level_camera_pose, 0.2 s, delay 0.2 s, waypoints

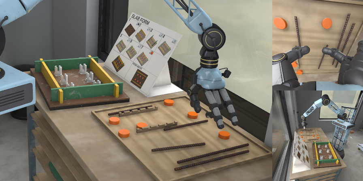R 282 663 1401, 3 100 -7, 49 -7 -87, 37, tips 0 -36 159, 30 125 157, 0 24 160, -30 124 157. Camera 1556, 2 39 92, 100 -6 0
R570666600503600493549493413037t500500500i500500500m500500500r500500500

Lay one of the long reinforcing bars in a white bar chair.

R586670583500600498548499412024t500510499m500497500
